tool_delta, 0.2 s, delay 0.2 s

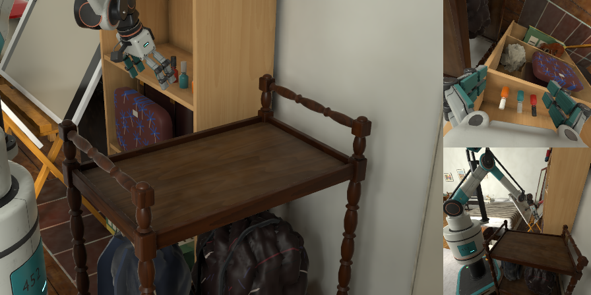R -179 604 1694, 30 91 29, -70 0 71, 120. Camera 1420, 0 43 90, 100 -1 0

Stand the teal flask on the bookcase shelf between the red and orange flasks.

done
